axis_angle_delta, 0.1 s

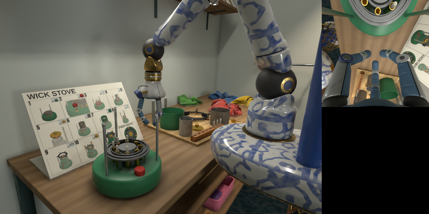R 407 193 160, 1 1 -100, 94 -34 0, 24, tips 0 -20 146, 18 10 147, -17 10 147. Base. Camera -51 717 394, 60 -76 -25, -78 -63 1

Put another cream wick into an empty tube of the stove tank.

position: -0.8 -5.3 -0.5; rotation: -0.31 0.13 0.94 2.1; gripper: 2.4; thumb: 0.0 0.0 0.0; index: 0.0 0.0 0.0; middle: 0.0 0.0 0.0
base: 0.0 0.0 0.0
